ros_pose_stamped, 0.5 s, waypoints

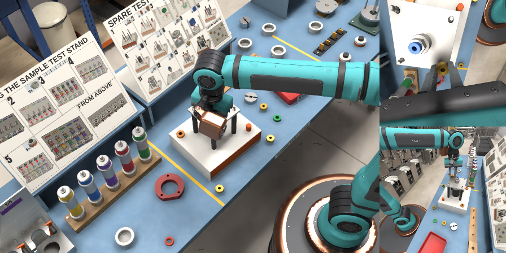R 524 122 205, 0 0 -100, -100 -5 0, 24. Camera 134 782 1216, 35 -49 -80, -86 -50 -7
pose: {position: {x: 0.5240, y: 0.1216, z: 0.2047}, orientation: {x: -0.725, y: 0.688, z: -0.001, w: 0.002}}
gripper: {position: 0.0242}

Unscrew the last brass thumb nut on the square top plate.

pose: {position: {x: 0.5234, y: 0.1227, z: 0.2063}, orientation: {x: -0.993, y: 0.120, z: 0.001, w: 0.002}}
gripper: {position: 0.0002}
